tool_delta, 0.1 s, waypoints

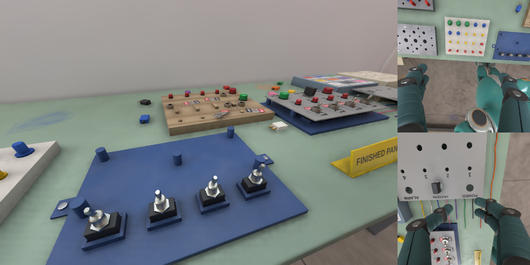R 652 63 353, 1 100 0, 30 0 -95, 40, tips 0 -29 146, 12 28 147, -12 28 147. L -361 -209 4, 0 100 1, 95 0 30, 126, tips 0 75 145, 12 -74 147, -12 -74 147. Base. Head -18 33. Camera 182, 0 54 84, 100 0 0

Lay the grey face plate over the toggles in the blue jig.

R501497502500500498500t500500500i500500500m500500500 L501502499500499500500 B559473500 E500499
